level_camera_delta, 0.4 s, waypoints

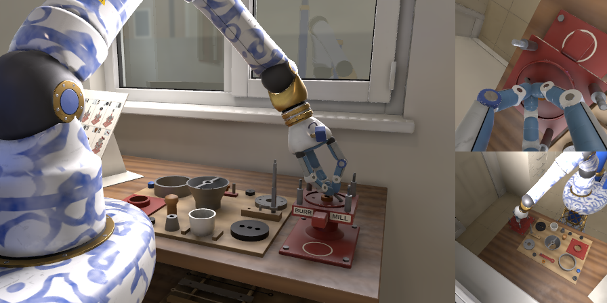R 211 245 727, 43 88 -19, -81 47 35, 0, tips 0 -6 146, 6 3 146, -5 3 145. Camera 352, 0 23 97, 100 0 0

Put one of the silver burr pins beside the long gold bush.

R507498497503500507500t500503498i494496497m506497497
